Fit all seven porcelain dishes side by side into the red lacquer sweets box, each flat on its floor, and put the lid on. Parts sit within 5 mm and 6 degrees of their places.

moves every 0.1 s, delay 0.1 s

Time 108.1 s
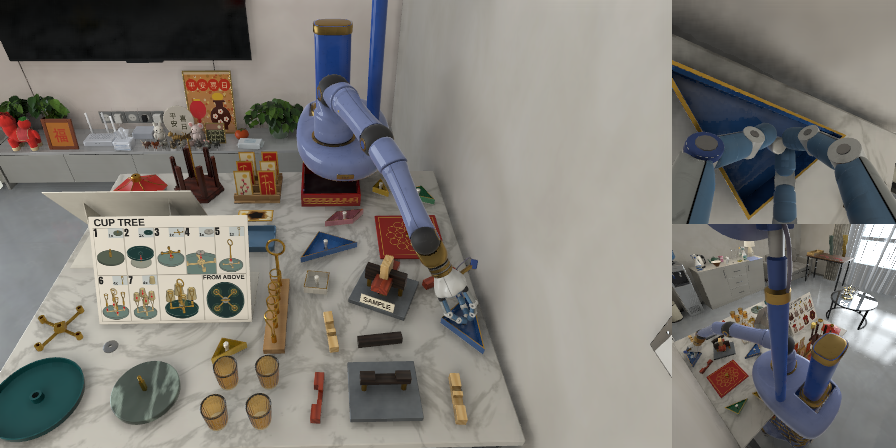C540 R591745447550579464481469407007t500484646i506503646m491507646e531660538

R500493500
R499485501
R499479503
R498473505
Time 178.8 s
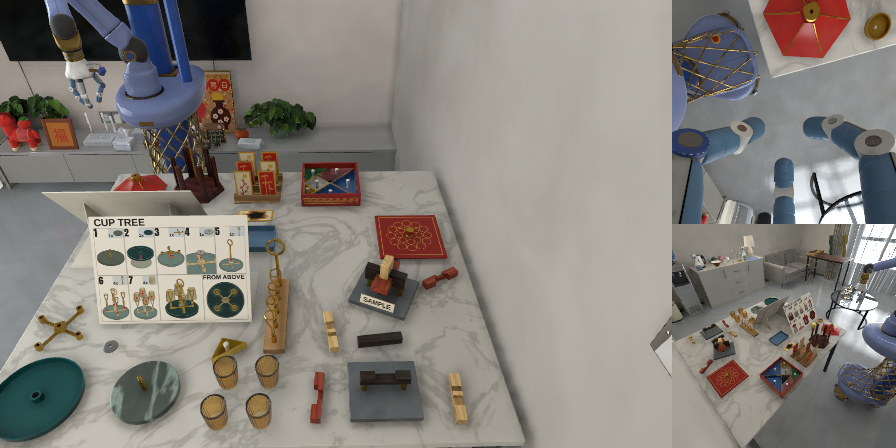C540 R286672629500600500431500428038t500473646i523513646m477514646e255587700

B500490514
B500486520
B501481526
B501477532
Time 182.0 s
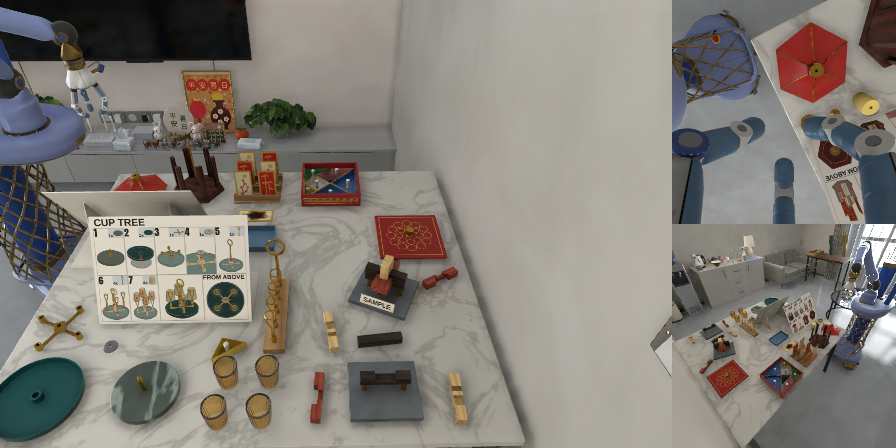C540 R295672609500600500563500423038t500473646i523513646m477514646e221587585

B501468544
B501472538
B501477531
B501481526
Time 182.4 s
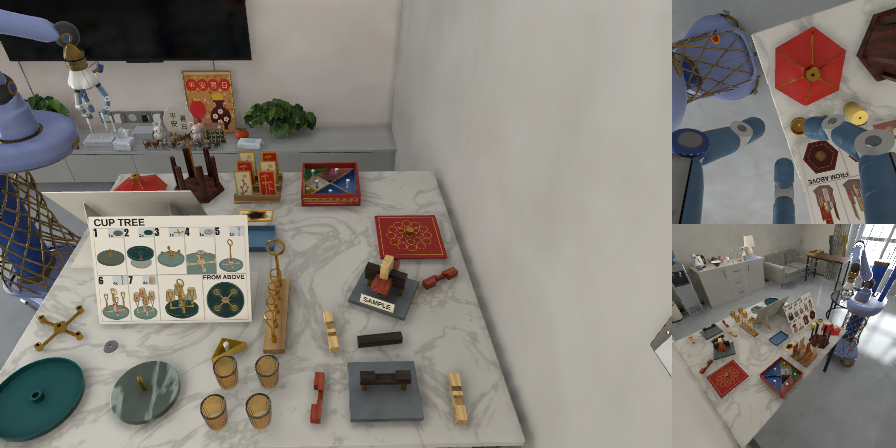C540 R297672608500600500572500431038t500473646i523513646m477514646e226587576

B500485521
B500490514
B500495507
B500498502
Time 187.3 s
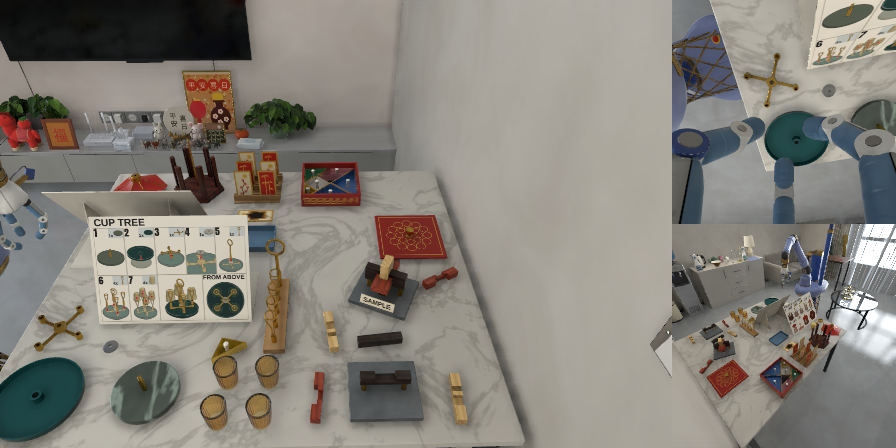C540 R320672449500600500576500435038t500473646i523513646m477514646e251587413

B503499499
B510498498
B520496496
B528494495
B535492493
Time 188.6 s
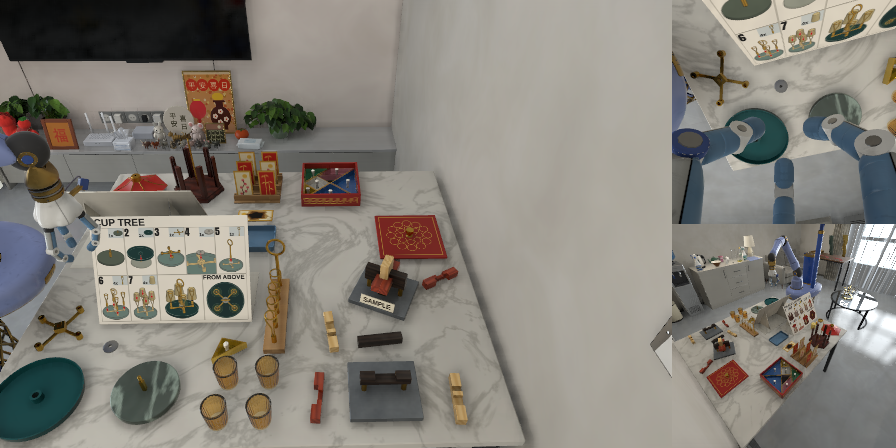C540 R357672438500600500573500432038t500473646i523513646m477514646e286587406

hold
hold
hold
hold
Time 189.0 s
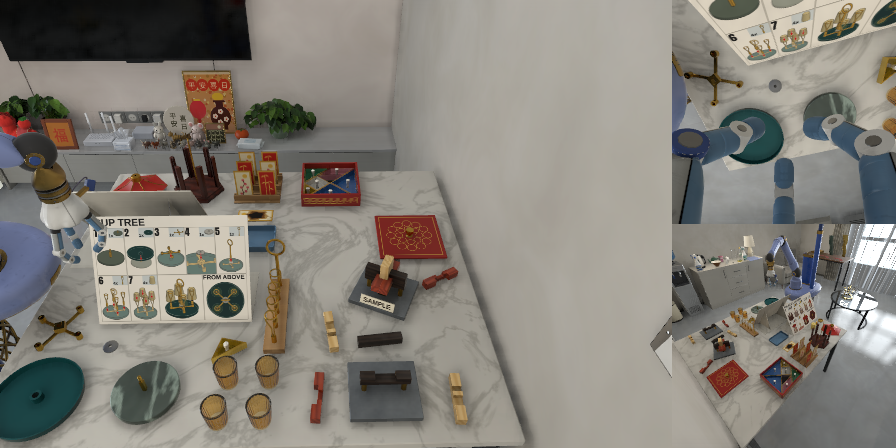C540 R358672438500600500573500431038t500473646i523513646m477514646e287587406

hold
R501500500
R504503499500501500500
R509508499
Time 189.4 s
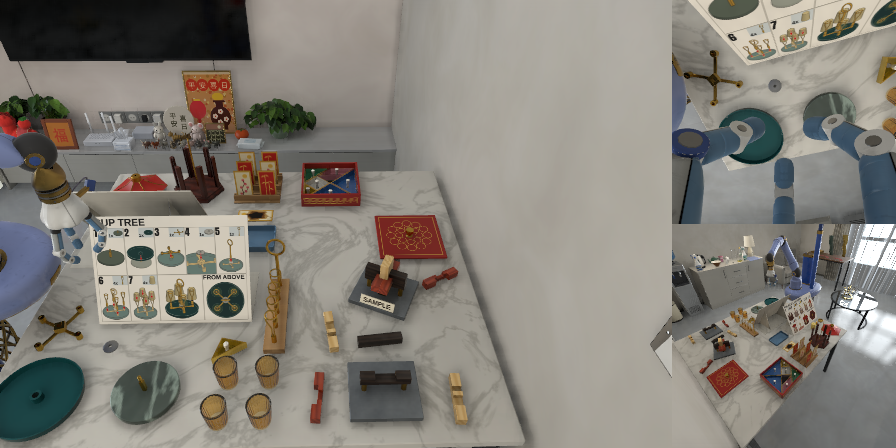C540 R359672438500600500573500431038t500473646i523513646m477514646e287587406

R518514498500503500500
R526520496500504500500
R533526495500505500500
R539531494500506499500
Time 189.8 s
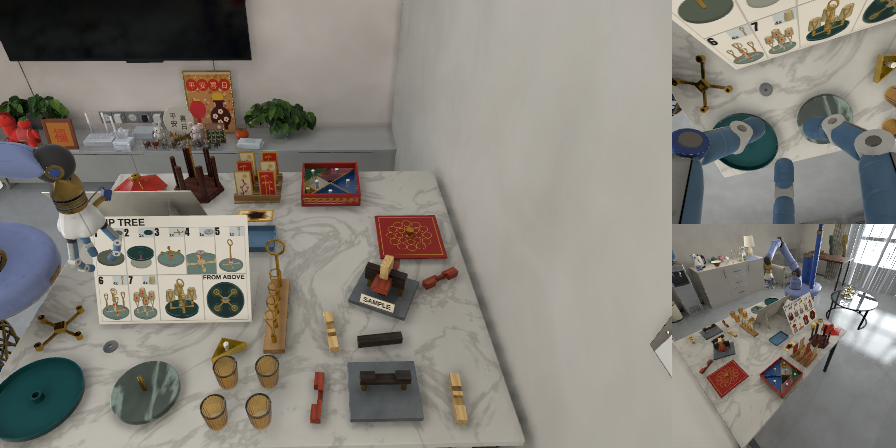C540 R367679437499600500569501428038t500473646i523513646m477514646e295590405

R541532494500507499500
R541532494499507499500
R541533494499507499500
R541533494500507498500
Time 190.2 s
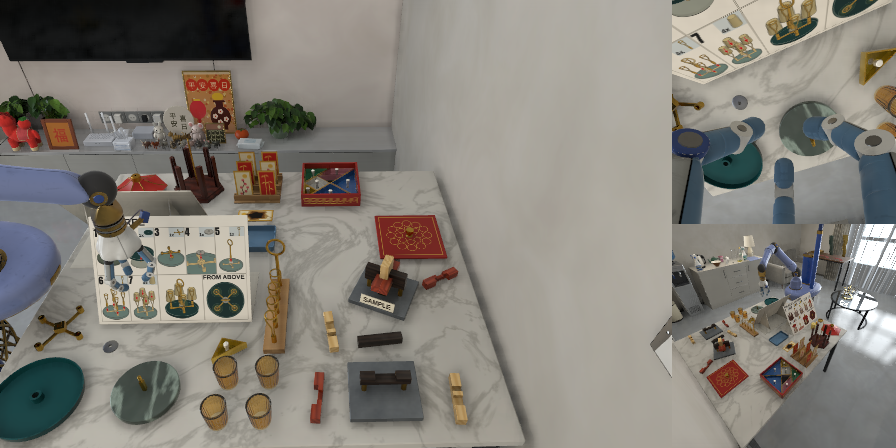C540 R386694434498600500561501421038t500473646i523513646m477514646e317603403

R542533494500507498500
R541532494499506498500
R541533494499506499500
R542533493499507499500
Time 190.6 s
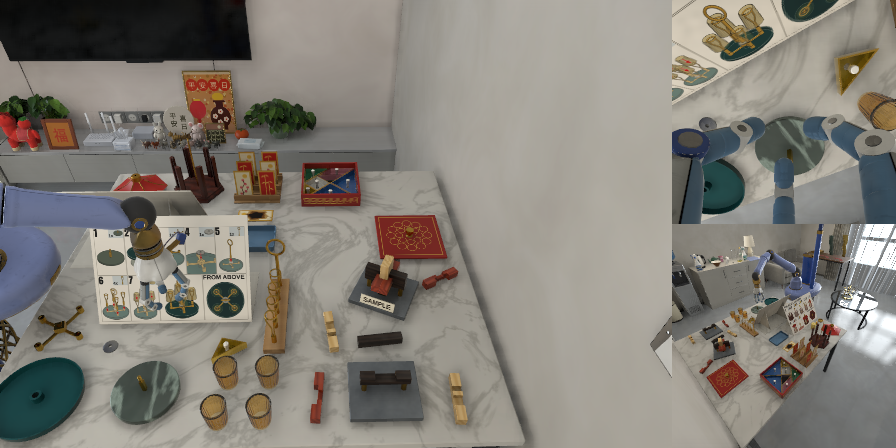C540 R403708431499600500553501415038t500473646i523513646m477514646e332617404

R541533493500507498500
R541533494500507498500
R539534494499506498500
R535535494499505499500
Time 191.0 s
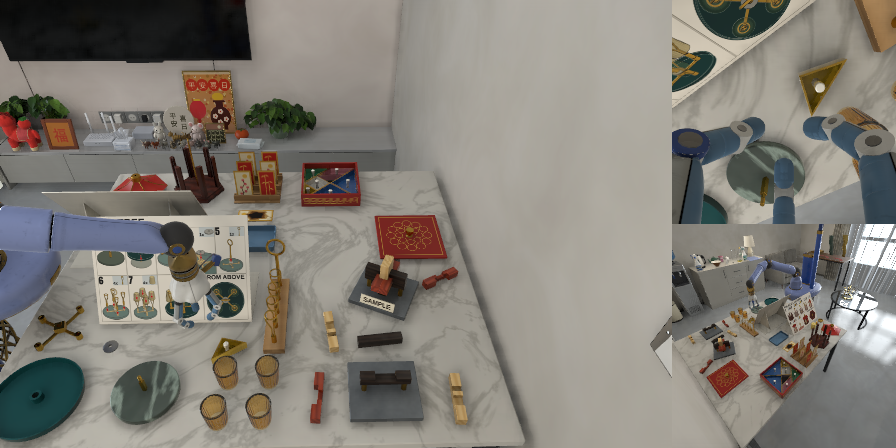C540 R420723428499600501545501411038t500473646i523513646m477514646e345635411

R527533495499504499500
R520531495499503498500
R512523496
R506516498
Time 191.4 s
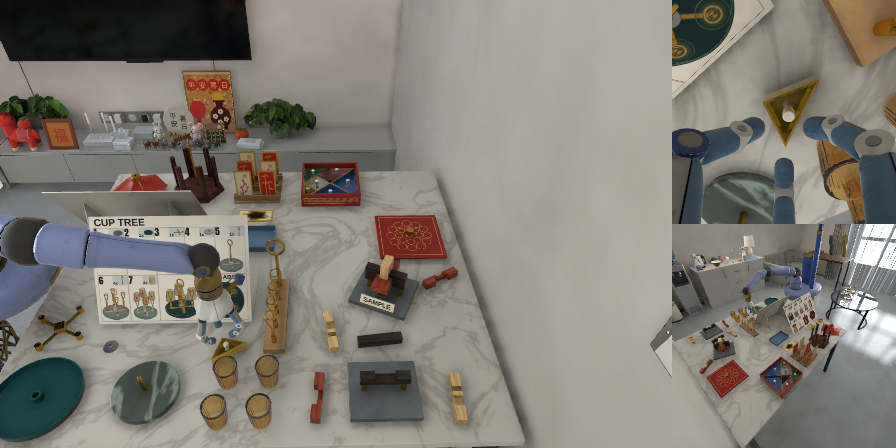C540 R428734427499600500541500409038t500473646i523513646m477514646e351647417

R502510498
R501507499
hold
hold
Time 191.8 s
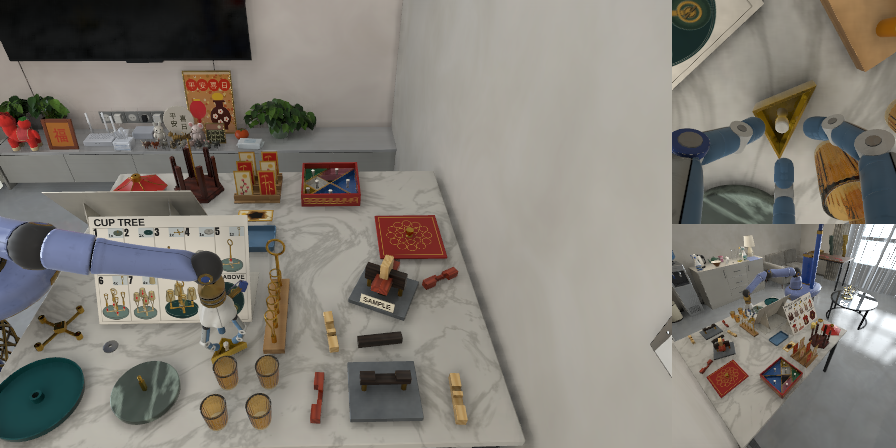C540 R429738426500600500541500409038t500473646i523513646m477514646e352651418

hold
hold
R498507500t500502500i498499500m502499500
R497514500501501500500t500504500i496498500m504498500
R498516500t500504500
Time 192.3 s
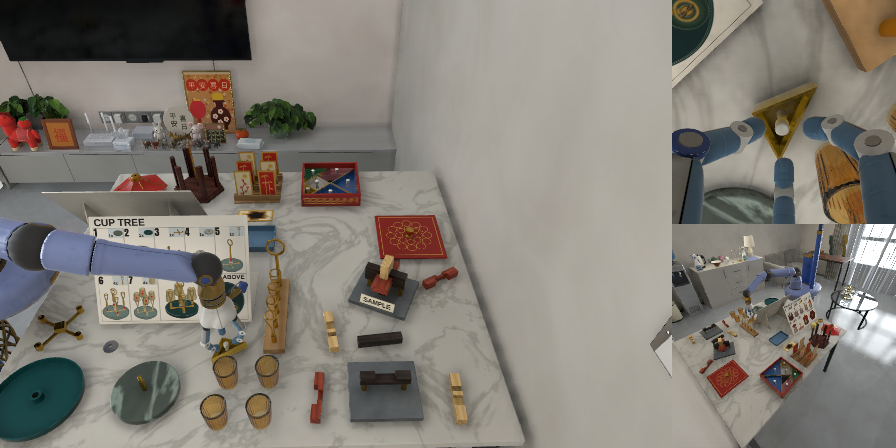C540 R429741426500600500541500409034t500475646i522513646m478513646e352652418

R500513500t500504500i496498500m504498500
R500507500t500504500i496498500m504498500
Rt500504500i496498500m504498500
Rt500504500i496498500m503498500
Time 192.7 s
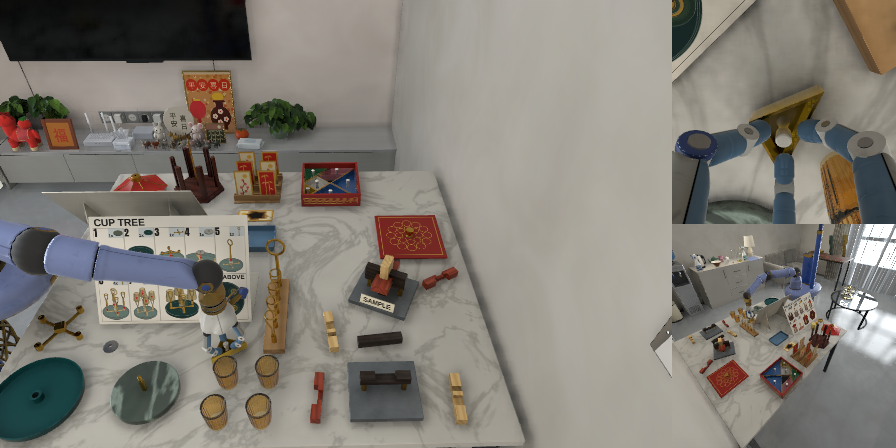C540 R429744426500600500540500408024t500480646i518510646m483510646e352654418

Rt500504500i496498500m503498500
Rt500504500i496498500m503498500
Rt500504500i497497500m503498500
Rt500504500i497497500m503498500
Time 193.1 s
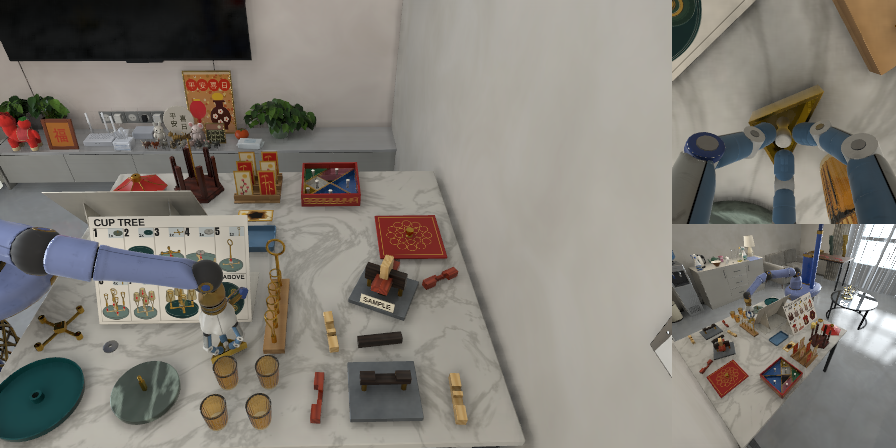C540 R429744426501600500540500408016t500484646i514509646m486509646e352654418

Rt500499500i497498500m504498500
Ri501500500m504498500
Rm504498500
Rm504497500
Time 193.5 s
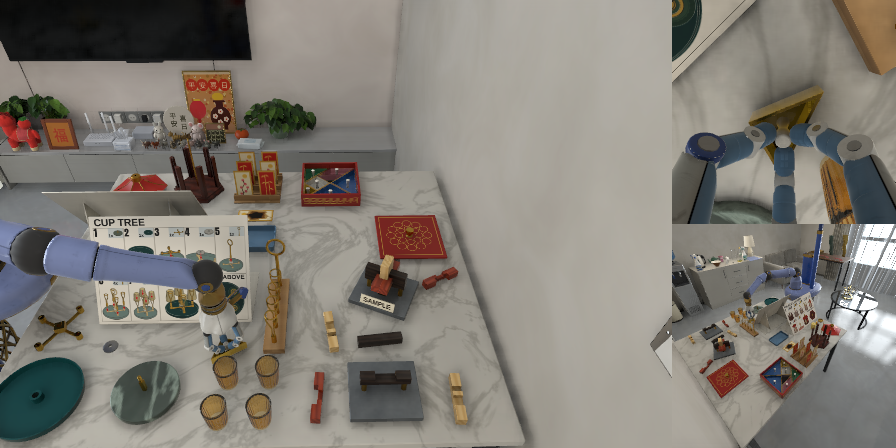C540 R429744426500600500540500408012t500483647i513507646m491506647e352654418

Rm504497500
Rt500502500i499499500m502499499
Rt500506498i494497498m506496496
Rt500509496i489494495m510494493
Rt500509495i488494493m511493492
Rt500505497i493496496m507496495
hold
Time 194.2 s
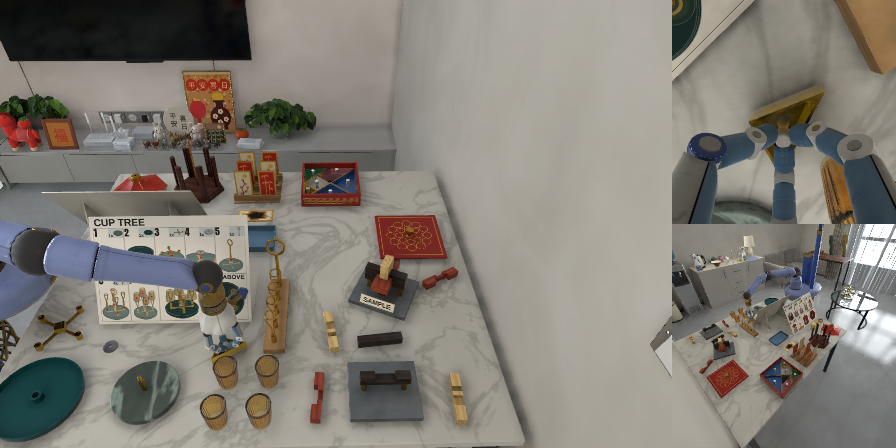C540 R429745426500600500540500408008t500486646i512507646m493505646e352654418

Rm507496496
R500499500
R500494501
R499488501
R495478501500501500500
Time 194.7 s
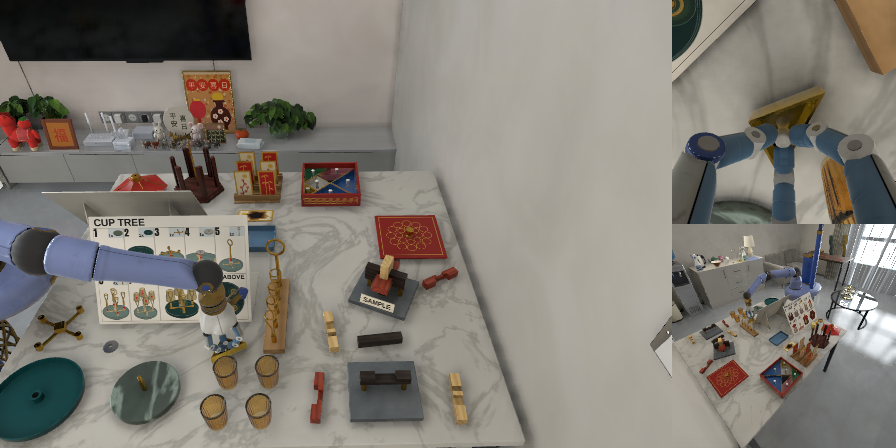C540 R429743426500600500540500408009t500485646i512507645m492505646e352653417

R489470502500503500500
R482463503500506500500t500507497i492495496m508496495
R475460504500509501500t500508497i491495495m510495495
R469462505500513501500t500508496i490494494m510495494
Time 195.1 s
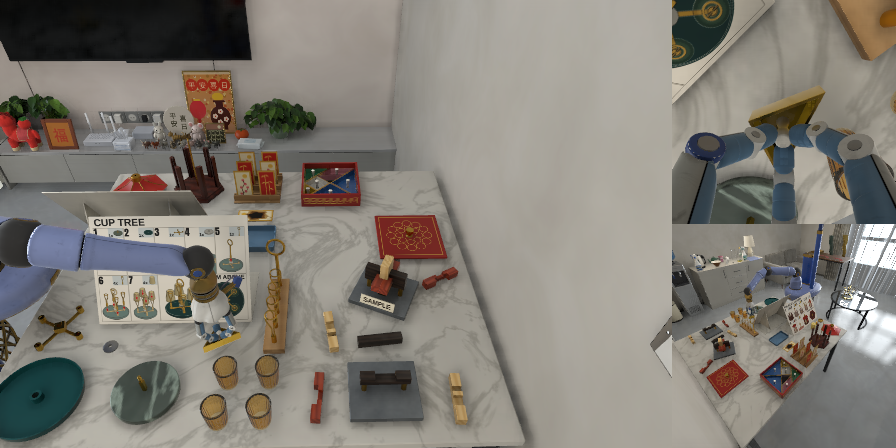C540 R423730427501600500535500406009t500485646i512507645m492505645e346638411

R466465505501517501500e476454489
R466467505501521501500
R467469504501524501500
R469471504501527501500
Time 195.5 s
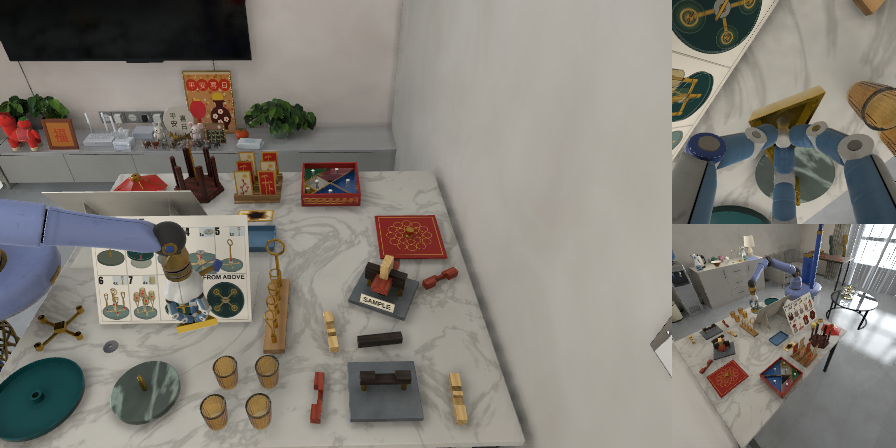C540 R411718429501600500513500401008t500486646i512507645m493505645e339623408

R470472504501529501500
R470472504501529501500
R470472504501529501500
R470472504501529501500
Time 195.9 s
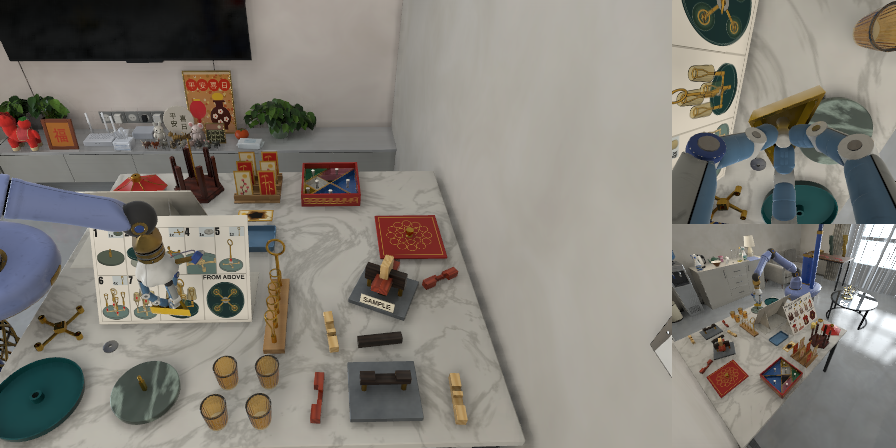C540 R397704431501600500469500405008t500486646i512507645m493505645e325604410

R470472505501529501500
R470471504501529501500
R470471504501529501500
R470471504501530501500e469475514
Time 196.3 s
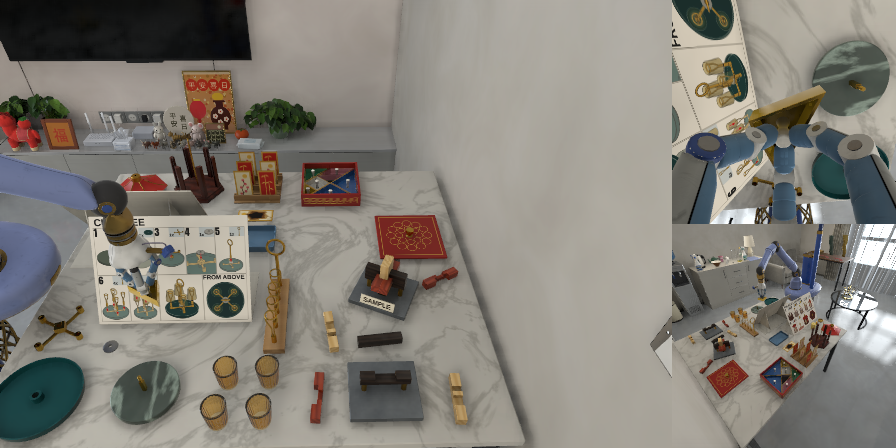C540 R386694433501600500437500422008t500486646i512507645m493505645e315594414

R471472504501530501500e468479510
R470472504501529501500e467482509
R470471504501529501500e466483511
R470471504500529501500e465484515
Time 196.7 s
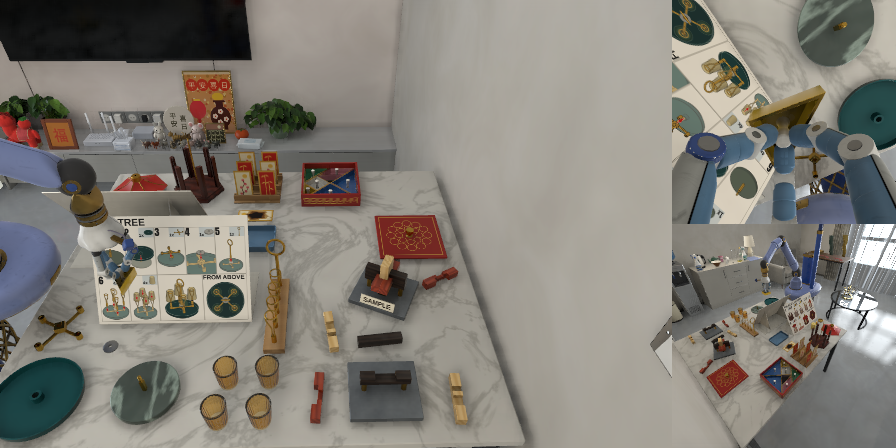C540 R372681435501600500409501459008t500486646i512507645m493505645e297582421

R471472504500528501500e465485519
R474476504501525501500e469489518
R478479503501522501500e474492514
R484485502501516501500e482496507
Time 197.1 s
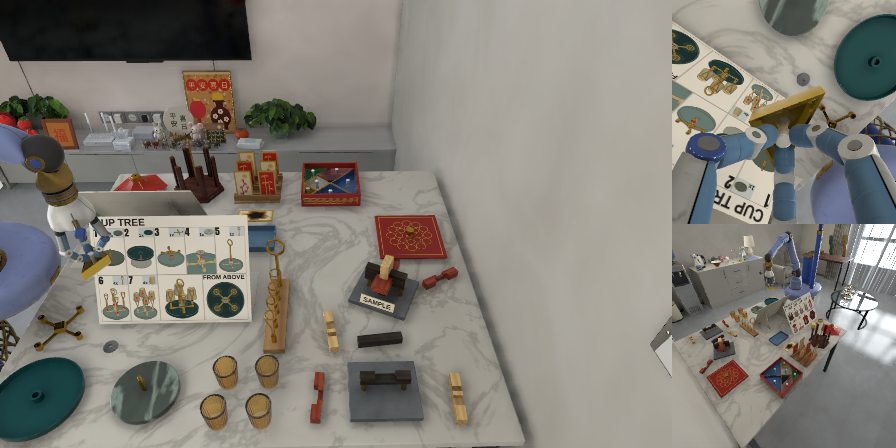C540 R360671436501600499400501497008t500486646i512507645m493505645e284577429

R490490501501510501500e489498501
R495495501500505501500e496500499
Re499500499
hold
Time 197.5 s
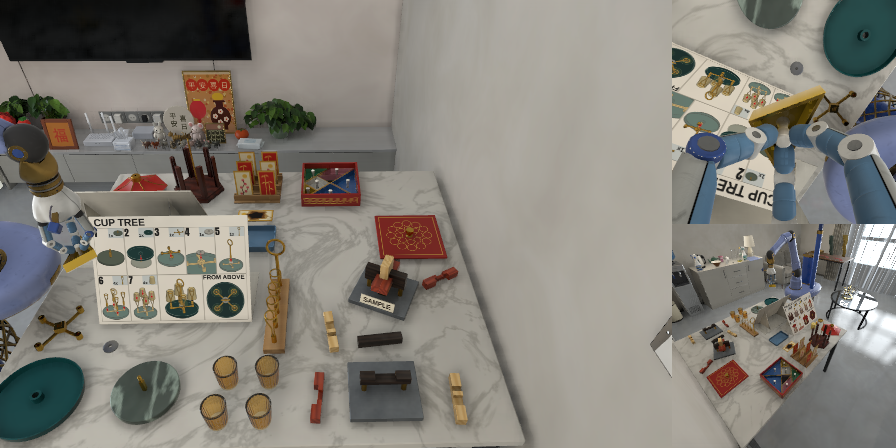C540 R357667437500600500400500510008t500486646i512507645m493505645e281576430

hold
hold
B496502500
Ri490493494m509496495 B489506500
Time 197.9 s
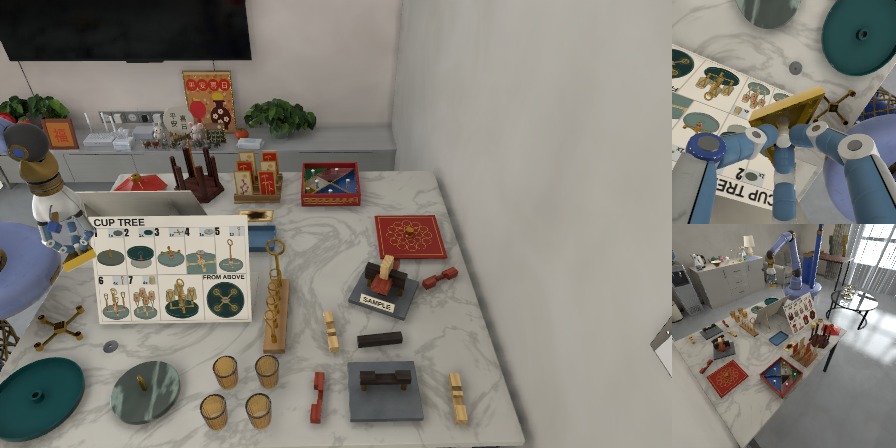C540 R357667437500600499400500510008t500486646i512507645m493505645e280576430

B481511500
B474515500
B468518500
B462521500
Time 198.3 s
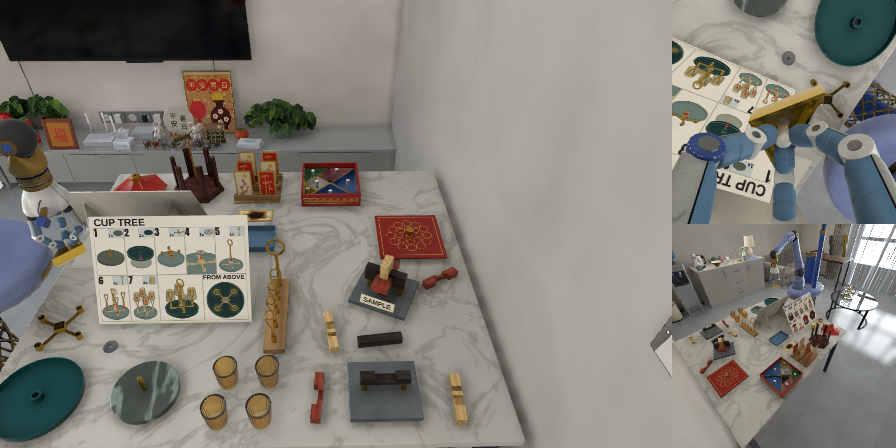C540 R346667443500600499400500510008t500486646i512506645m493505645e270576435

B457524500
B455526501
B455526501
R501500499 B455525500
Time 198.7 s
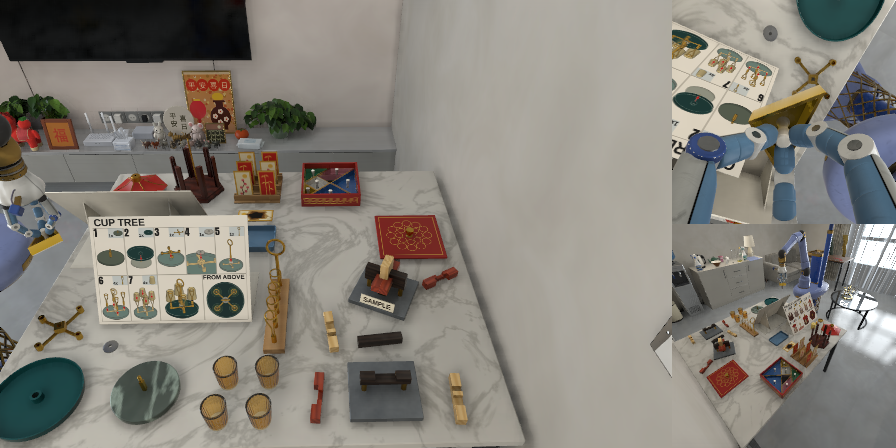C540 R330667451500600499400500510008t500486646i512506645m493505645e256576442

B458524500
B462522500
B467519500
B474514500
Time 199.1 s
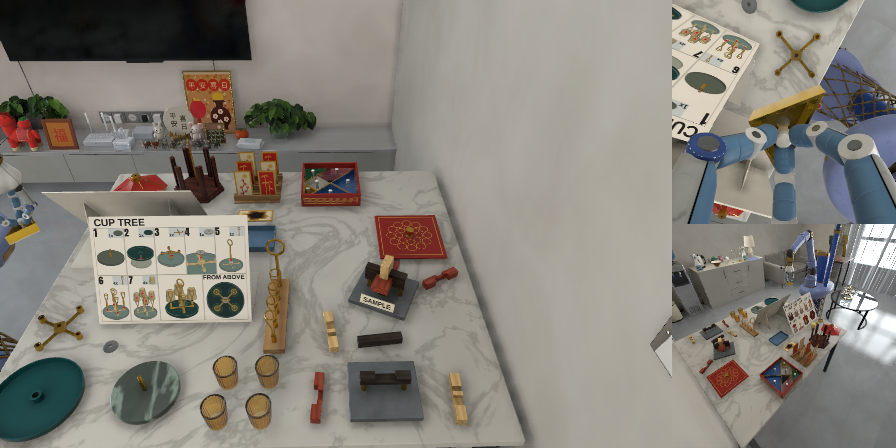C540 R311667461500600499400500510008t500486646i512506645m493505645e235576454

B481511500
B489506500
B496503500
B499504500
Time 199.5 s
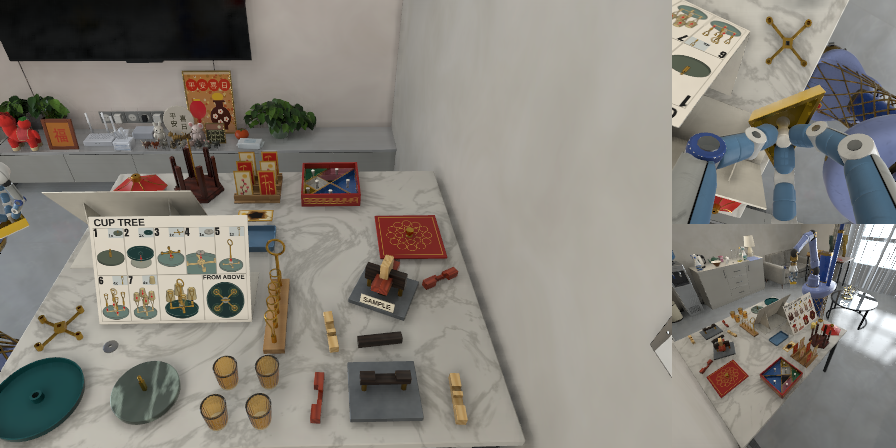C540 R305667464500600499400500510008t500486646i512506645m493505645e230576456

B499508500
B499512500
B499516500
B498520500
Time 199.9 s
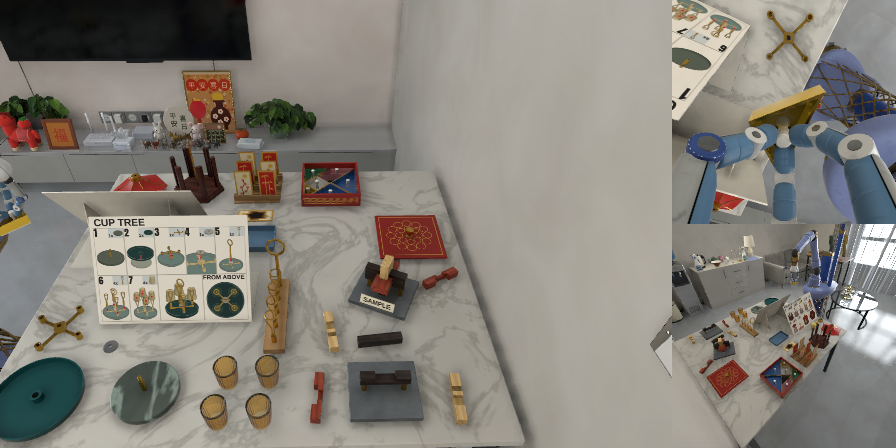C540 R305667468500600499400500510008t500486646i512506645m493505645e229576459

Ri489493494m508496496 B498524500
B497529500
B497533500
B497537500
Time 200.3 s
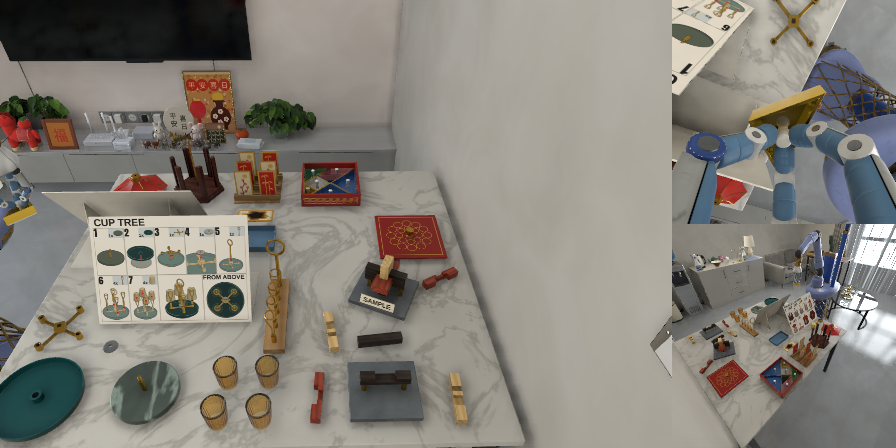C540 R304667478500600499400500510008t500486646i511507645m492505646e228576469

B496540500
B496543500
B496545500
B495548499
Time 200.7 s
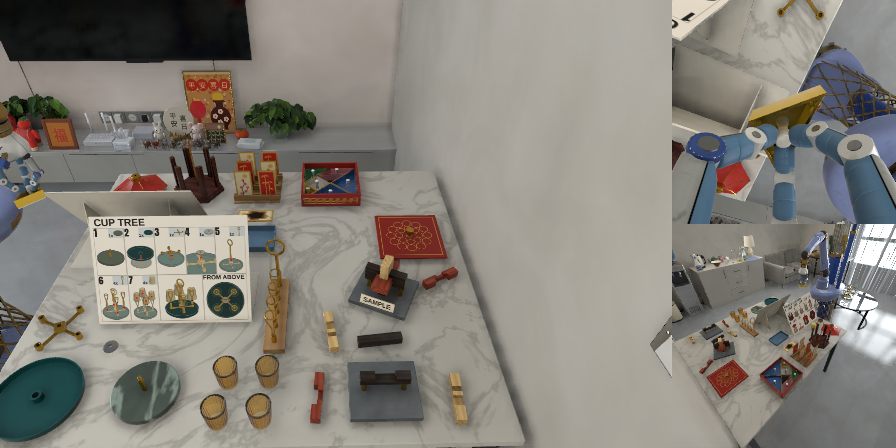C540 R301667497500600500400500510008t500486646i511507645m492505646e225576490

B495550499
B495552500
B495552500
B495554500
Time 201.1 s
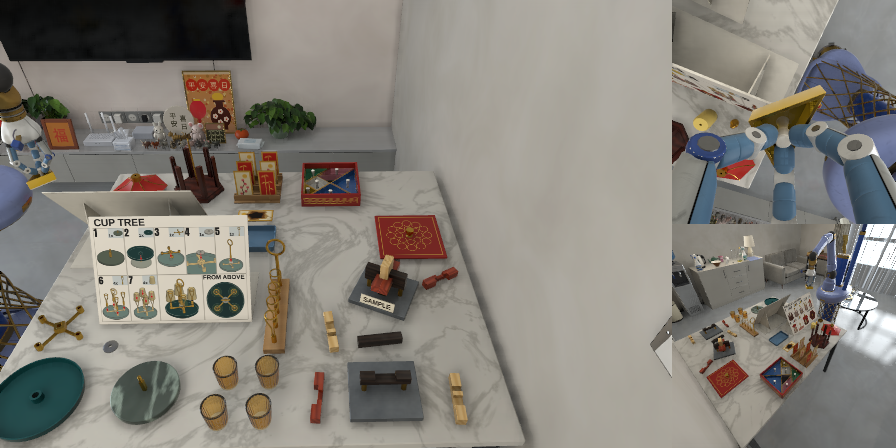C540 R298667519500600499400500510008t500486646i511507645m492505646e222576512

B495554500
B494555500
B494555500
B495556499
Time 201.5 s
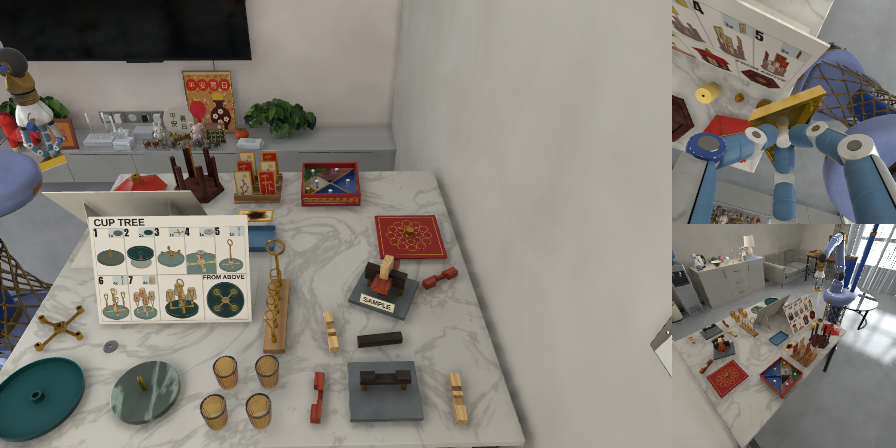C540 R295667539500600499400500510008t500486646i511507645m492505646e220576529

B495554499
B495553500
B495550500
B495550500
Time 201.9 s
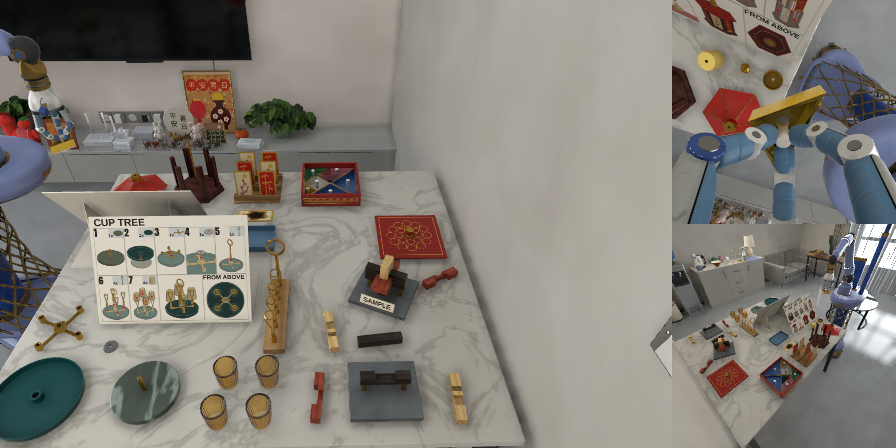C540 R293667561500600499400500510008t500486646i511507645m492505646e217576551

B495547500
B496544500
Rt499508497i489492493 B496542500
B496539500
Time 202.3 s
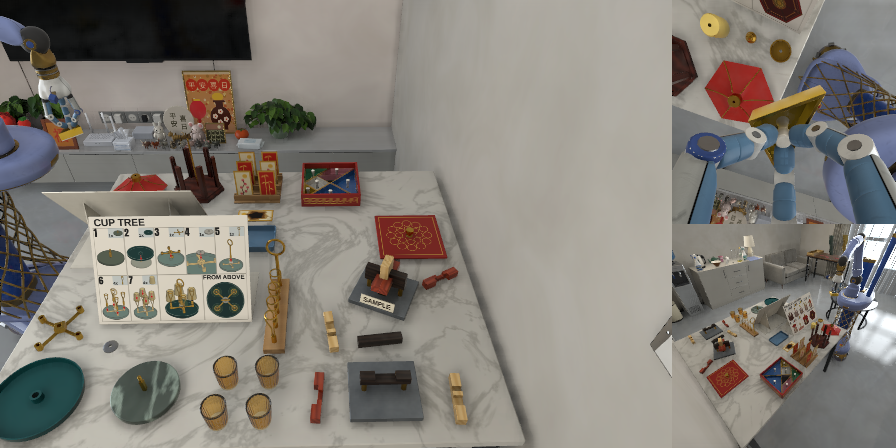C540 R290667583500600499400500510008t500486646i511506645m492505646e214576575

B496536499
B497532500
B498527500
B498524500
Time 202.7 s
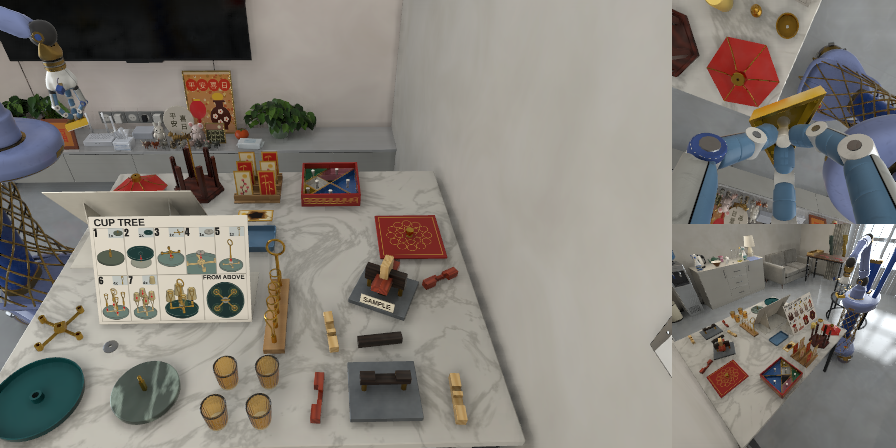C540 R288667595500600499400500510008t500486646i511506645m492505646e212576586

Rt499508496 B498520500
B498516500
B499511500
B499507500
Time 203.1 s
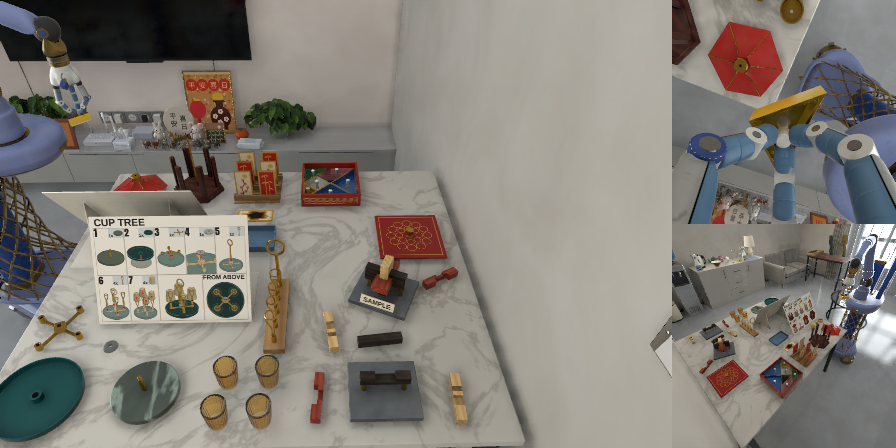C540 R287667603500600499401500510008t500486646i511506645m492505646e211576596

B500503499
B500503496
B500506491
B500511485
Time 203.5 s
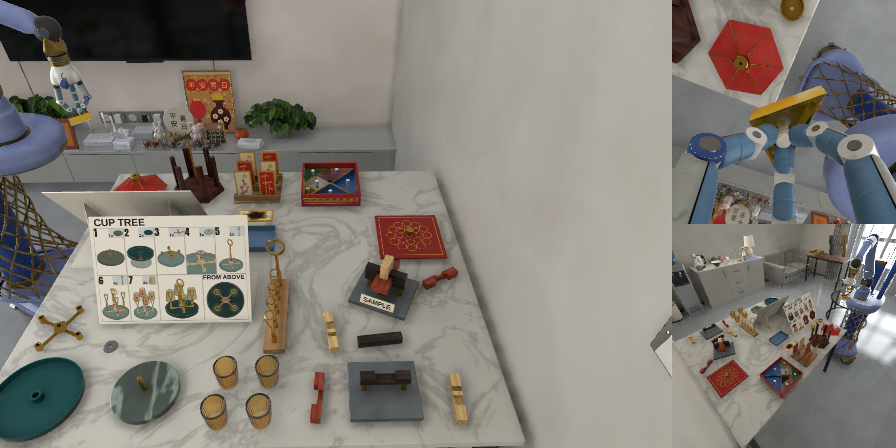C540 R287667604500600499401500511008t500486646i511506645m492505646e211576597

B501516478
B501520473
Rt499508496m509496495 B502524467
Rt499508496 B502528461
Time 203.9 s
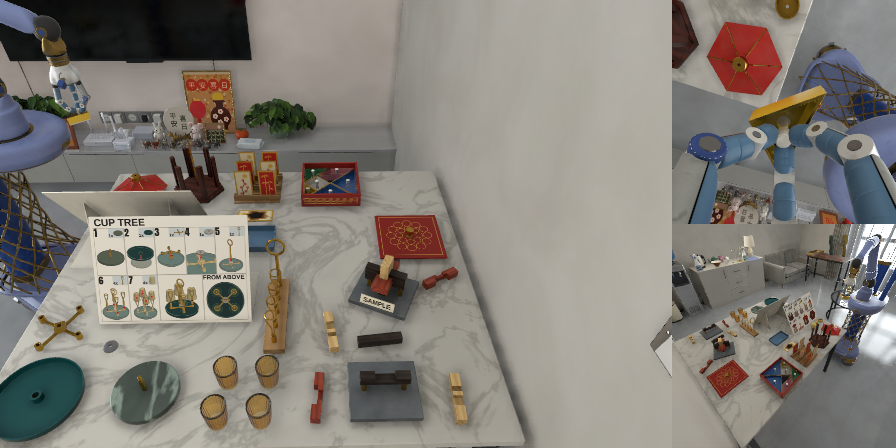C540 R286667604500600499402500519008t500486646i511506645m492505646e209576604

Rt499508496 B502533455
Rt499508496 B502536451
Rt499508496 B503540446
Rt499508496 B504542442
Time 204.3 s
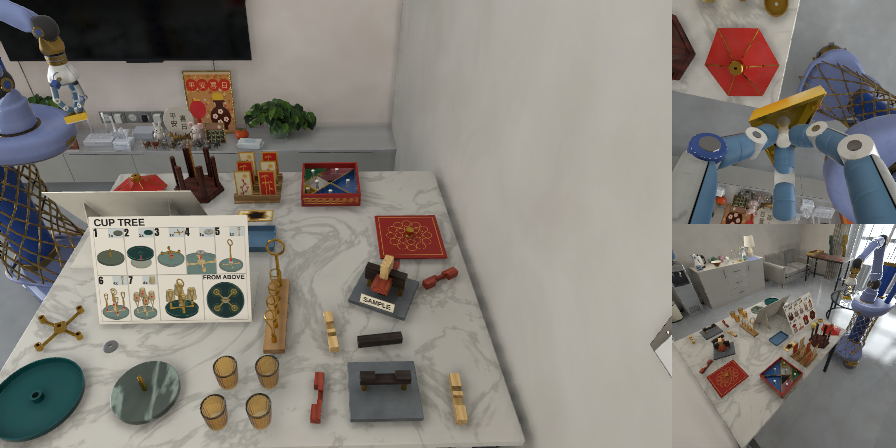C540 R284667606500600499405500531008t500486646i511506645m492505646e209576613

Rt499508496 B504546438
Rt499508496 B504548434
Rt499508496 B505552430
Rt499508496 B505553428
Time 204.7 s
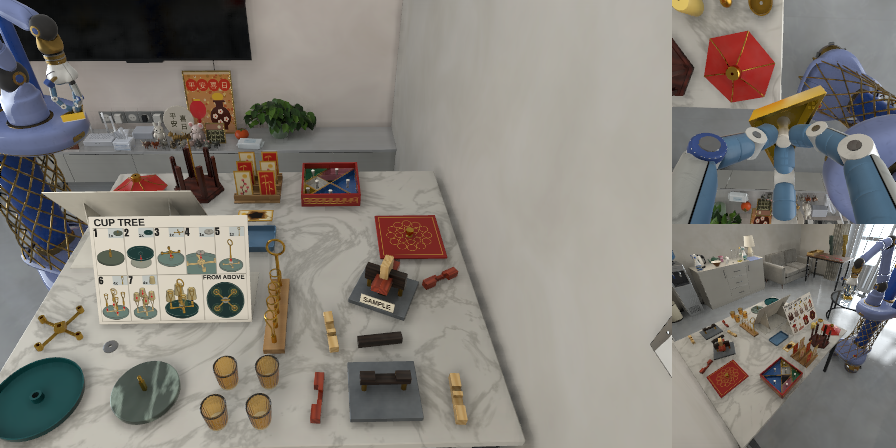C540 R282667608500600500412500548008t500486646i511506645m492505646e209576628

Rt499508496 B505555426
Rt499508496 B506556423
Rt499508496 B506557422
Rt499508496 B506559420
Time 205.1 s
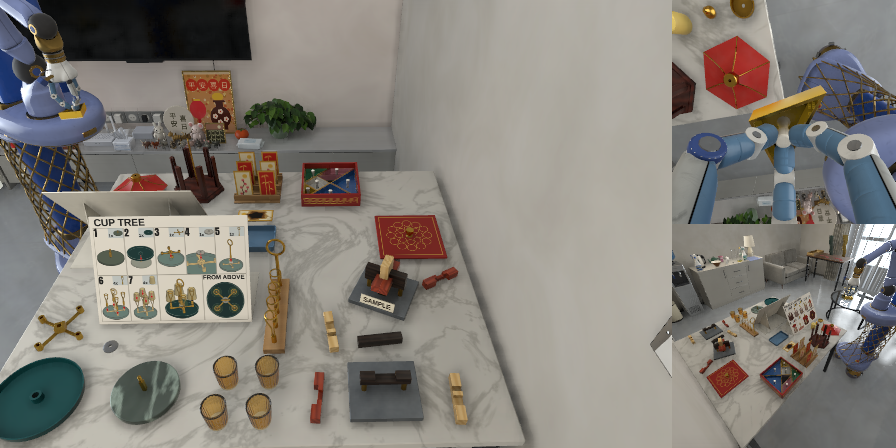C540 R280667611500600500427500568008t500486646i511506645m492505646e215576651

Rt499508496 B506560418
Rt499508496 B506560418
Rt499508496 B506559419
Rt499508496 B506559420
